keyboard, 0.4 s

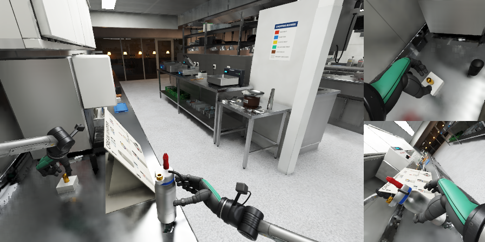R -16 416 422, -100 3 2, 2 0 100, 90, tips 15 -5 125, 21 98 126, 4 101 125, -13 99 121, -28 102 104. L -485 453 557, 4 98 17, 98 -1 -18, 36, tips 15 -21 124, 24 -73 125, 6 -72 125, -10 -40 66, -22 -39 60. Base. Camera 534, 0 39 92, 100 1 0

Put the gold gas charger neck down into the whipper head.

R> a47 f3 w2 x4 thumb 0 1 0 middle 0 -1 0 little 0 -1 1 L> f21 w3
